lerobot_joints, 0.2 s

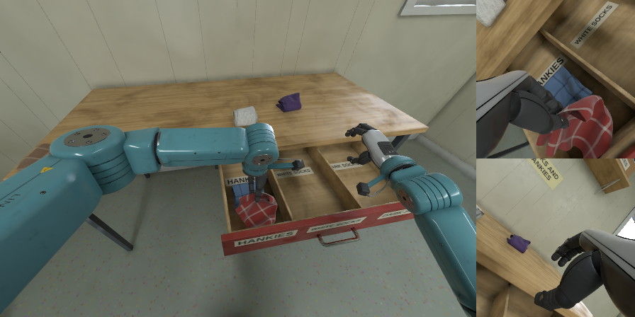R joints 17 38 3 121 14 -40 26, 609 -348 882, 71 0 -70, 70 0 71, 59, tips 15 10 124, 21 84 125, 4 84 125. L joints 97 3 -93 86 67 -86 90, 498 -56 784, -37 -4 -93, -92 -9 37, 0, tips 15 -36 125, 21 -50 126, 4 -50 126. Torso joints 173. Base. Head 0 45. Camera 210 0 1227, 71 0 -71, 0 -100 0
{"right_j1.pos": 16.7, "right_j2.pos": 37.5, "right_j3.pos": 3.2, "right_j4.pos": 121.4, "right_j5.pos": 14.1, "right_j6.pos": -39.9, "right_j7.pos": 25.7, "right_grip.pos": 62, "right_thumb_x.pos": 14.8, "right_thumb_y.pos": 9.7, "right_thumb_z.pos": 124.4, "right_index_x.pos": 21.3, "right_index_y.pos": 84.3, "right_index_z.pos": 125.4, "right_middle_x.pos": 3.9, "right_middle_y.pos": 83.9, "right_middle_z.pos": 125.0, "left_j1.pos": 96.8, "left_j2.pos": 3.2, "left_j3.pos": -92.7, "left_j4.pos": 86.0, "left_j5.pos": 67.0, "left_j6.pos": -86.3, "left_j7.pos": 90.1, "left_grip.pos": 0, "left_thumb_x.pos": 15.2, "left_thumb_y.pos": -36.5, "left_thumb_z.pos": 125.5, "left_index_x.pos": 21.1, "left_index_y.pos": -50.2, "left_index_z.pos": 125.6, "left_middle_x.pos": 4.1, "left_middle_y.pos": -49.7, "left_middle_z.pos": 125.9, "t1.pos": 173.3, "forward.pos": 0.0, "left.pos": 0.0, "turn_left.pos": 0.0, "pan.pos": -0.1, "tilt.pos": 44.9}

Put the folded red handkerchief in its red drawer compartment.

{"right_j1.pos": 16.7, "right_j2.pos": 37.6, "right_j3.pos": 3.3, "right_j4.pos": 121.4, "right_j5.pos": 14.2, "right_j6.pos": -39.9, "right_j7.pos": 25.7, "right_grip.pos": 62, "right_thumb_x.pos": 14.9, "right_thumb_y.pos": 9.4, "right_thumb_z.pos": 124.3, "right_index_x.pos": 21.3, "right_index_y.pos": 84.5, "right_index_z.pos": 125.4, "right_middle_x.pos": 4.0, "right_middle_y.pos": 84.9, "right_middle_z.pos": 125.0, "left_j1.pos": 96.7, "left_j2.pos": 3.1, "left_j3.pos": -93.6, "left_j4.pos": 81.8, "left_j5.pos": 68.4, "left_j6.pos": -83.2, "left_j7.pos": 84.8, "left_grip.pos": 0, "left_thumb_x.pos": 20.8, "left_thumb_y.pos": -79.0, "left_thumb_z.pos": 102.7, "left_index_x.pos": 18.0, "left_index_y.pos": -23.0, "left_index_z.pos": 110.1, "left_middle_x.pos": 5.2, "left_middle_y.pos": -35.7, "left_middle_z.pos": 117.7, "t1.pos": 173.0, "forward.pos": -0.1, "left.pos": -0.1, "turn_left.pos": 0.0, "pan.pos": -0.1, "tilt.pos": 44.9}
